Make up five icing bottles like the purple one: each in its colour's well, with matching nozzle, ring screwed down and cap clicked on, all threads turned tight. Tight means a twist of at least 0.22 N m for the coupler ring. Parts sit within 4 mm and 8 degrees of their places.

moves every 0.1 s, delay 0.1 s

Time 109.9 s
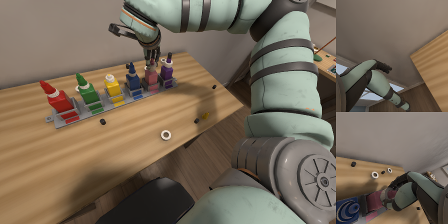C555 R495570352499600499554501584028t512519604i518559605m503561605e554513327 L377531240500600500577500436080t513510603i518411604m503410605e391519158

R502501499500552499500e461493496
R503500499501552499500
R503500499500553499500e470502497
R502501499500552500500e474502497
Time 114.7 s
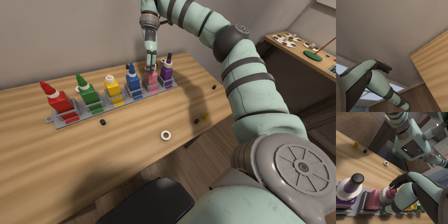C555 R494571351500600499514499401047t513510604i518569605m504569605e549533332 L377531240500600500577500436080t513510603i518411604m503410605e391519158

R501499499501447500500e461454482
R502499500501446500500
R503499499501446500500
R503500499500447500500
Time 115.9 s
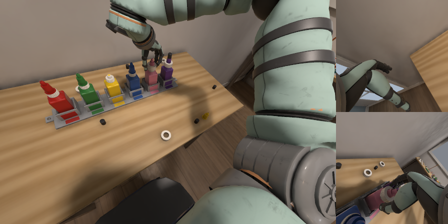C555 R495571351500600500545500589047t513510604i518569605m504569605e555504322 L377531240500600500577500436080t513510603i518411604m503410605e391519158

R502499500500448501500
R502499500500448500500t500503500i500497500m500497500
R502499500500448500500t500506500m500498500
R502499500499448501500t500503500i500498500m500498500
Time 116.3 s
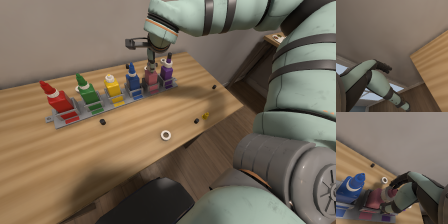C555 R495571351501600500475500597044t513511604i518567605m504568605e571507321 L377531240500600500577500436080t513510603i518411604m503410605e391519158

R502499501499448501500t500506500i500497500m500498500
R502498501499452501500t500499500i500499500m500499500
R501498502499471502500i500501500
Ri500501500
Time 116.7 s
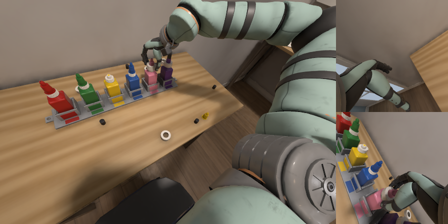C555 R495571351501600500417500555038t513514604i518565605m504566605e584514318 L377530240500600500577500436080t513510603i518411604m503410605e390519158

R500498500500499500500
R501498499500500500500t500503500i500497500m500497500
R501499499t500509500i500492500m500492500
Rt500502500i500499500m500499500
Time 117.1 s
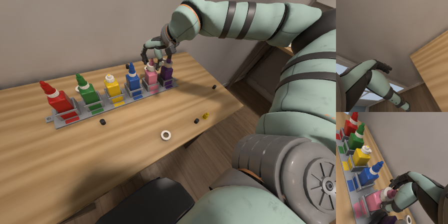C555 R495571351500600500415500552035t513516605i518563605m504563605e585515318 L377531240500600500577500436080t513510603i518411604m503410605e391519158

Rt500508498i500495499m500498499
Rt501514497i500491498m500497499
Rt501518495i500488497m500494498
R501499499500504500500
R501499499500522499500t502517496i499488498m500494499
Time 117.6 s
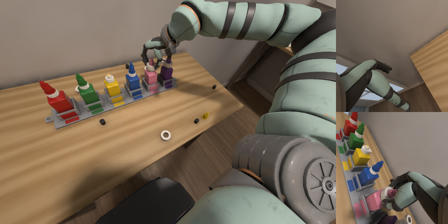C555 R495571351500600500415500553029t512519604i518561605m503561605e585515318 L377531240500600500577500436080t513510603i518411604m503410605e391519158

R501499499499542499500e482488504
R500499499500552500500
R500499499501554500500i499487497
R500499499501554500500
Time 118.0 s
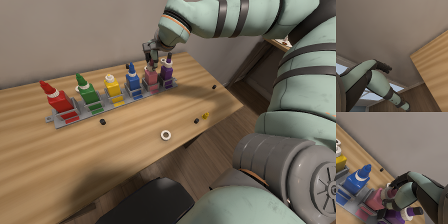C555 R495571351500600499472501596029t512520604i518561605m503561605e575509320 L377531241500600500577500436080t513510603i518411604m503410605e391519158

R501499499500553500500
R501499499500553499500e448486503
R501499499500553499500
R501499499500554499500
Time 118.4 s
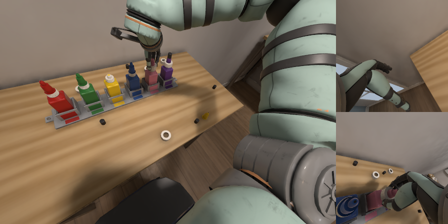C555 R495571351499600500551500586029t512519604i518561605m503561605e554504322 L377530240500600500577500436080t513510603i518411604m503410605e391519158

R501500499500553499500
R501500499500552500500
R501499499500553500500
R501499499499553500500
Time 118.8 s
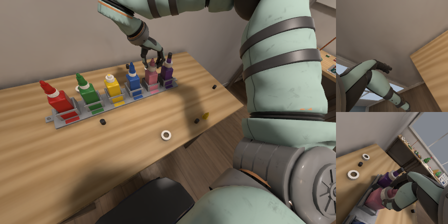C555 R495571351500600500595500532029t512519604i518561605m503561605e542505322 L377531240500600500577500436080t513510603i518411604m503410605e391519158

R501499499500552500500
R502500500500551500500
R502500500500552500500
R502500499500552500500
